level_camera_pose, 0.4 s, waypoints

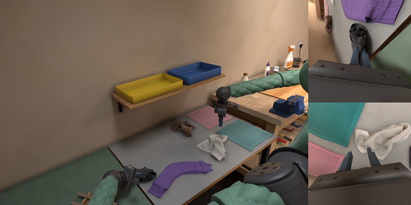R 393 723 1142, 0 100 0, -26 0 -97, 44. L -135 820 807, 49 58 65, -35 82 -46, 7. Camera 856, -3 43 90, 100 6 0
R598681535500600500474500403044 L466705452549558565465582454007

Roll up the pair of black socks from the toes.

L466706451549557566465582454005
